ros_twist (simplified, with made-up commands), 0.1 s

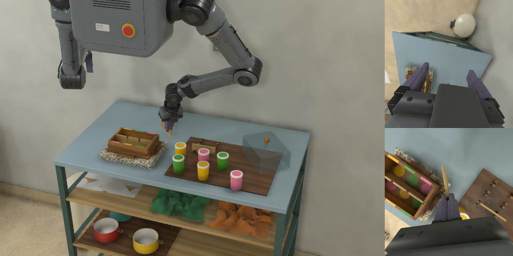R 281 -38 132, 24 23 -94, 69 -73 0, 5. L 386 416 277, 1 -1 -100, 100 3 1, 94. Base. Camera -1598 -791 1288, 82 28 -50, 32 -95 0

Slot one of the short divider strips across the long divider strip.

right_twist: {linear: {x: -0.077, y: 0.164, z: 0.026}, angular: {x: 0.02, y: 0.01, z: -0.68}}
right_gripper: {position: 0.000}
left_twist: {linear: {x: 0.000, y: 0.000, z: 0.000}, angular: {x: 0.00, y: 0.00, z: 0.00}}
left_gripper: {position: 0.094}
cmd_vel: {linear: {x: 0.000, y: 0.000}, angular: {z: 0.00}}
